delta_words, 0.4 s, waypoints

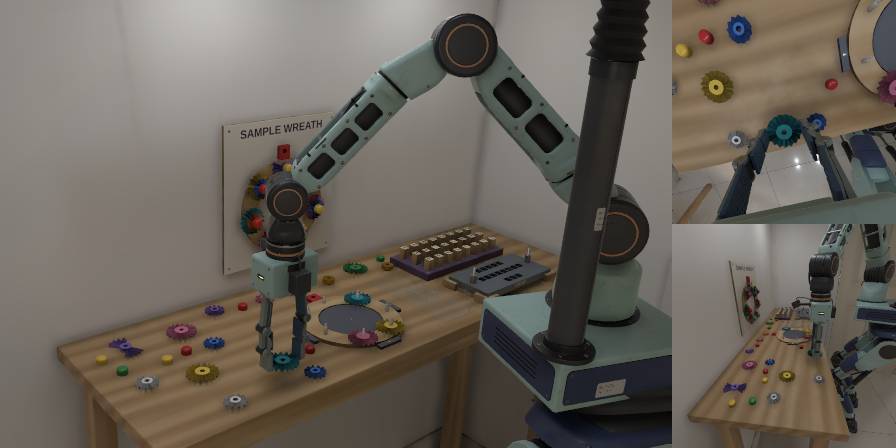R -59 651 1110, 0 100 0, 76 0 65, 54. Base. Camera 1490, 2 35 94, 100 -5 0

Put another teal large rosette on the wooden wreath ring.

R right 58 up 15 away 128 tipaway 0 close 5
